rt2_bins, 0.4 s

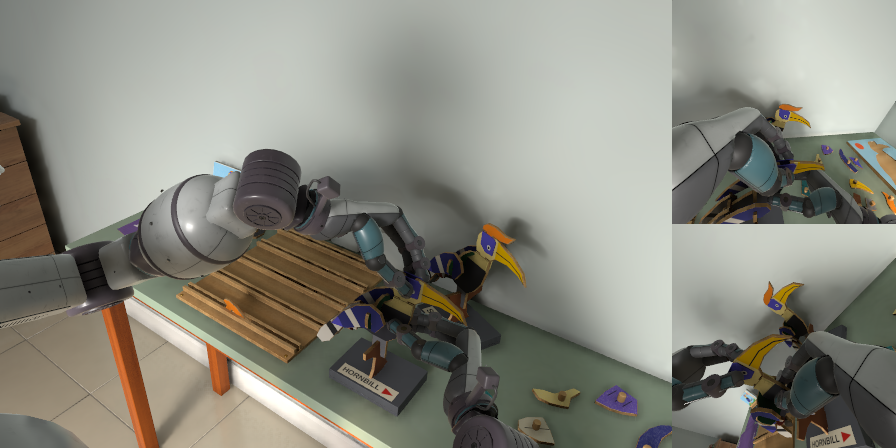R 696 -135 137, 9 100 -1, 99 -9 -14, 1, tips 21 44 153, 33 63 155, 9 68 154. L 693 -137 227, 5 -64 -77, -100 -2 -5, 11, tips 22 -42 153, 34 -73 154, 9 -73 155. Base. Camera 114 -422 697, 70 51 -51, 59 -80 1

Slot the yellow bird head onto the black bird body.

0 128 128 128 128 128 128 255 128 128 128 128 128 128 128 128 128 128 135 137 128 128 128 207 128 134 128 127 122 127 128 121 128 128 128 128
